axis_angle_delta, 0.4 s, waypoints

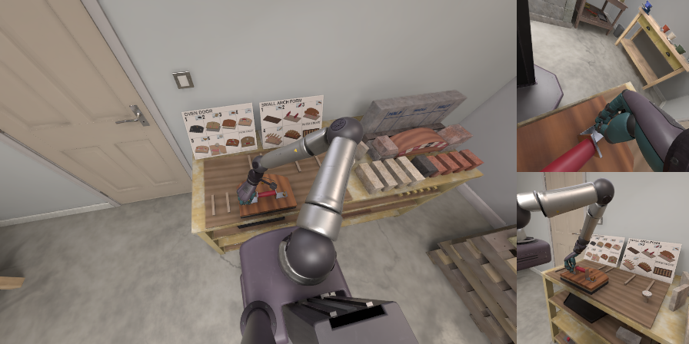R 383 111 863, 4 -7 -100, -56 82 -8, 0, tips 15 39 124, 21 51 126, 3 58 125, -13 53 122, -28 51 109. Base. Camera 12 139 1682, 55 -11 -83, -20 -98 0

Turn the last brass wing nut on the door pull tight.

position: -0.1 0.3 0.0; rotation: 0.00 0.00 -1.00 17.1; gripper: 0.0; thumb: 0.5 3.6 -2.1; index: -0.2 -2.5 -1.3; middle: 0.1 -1.2 -0.5; ring: 0.1 -0.5 -0.2; little: 0.0 0.0 0.0
base: 0.0 -0.1 0.0
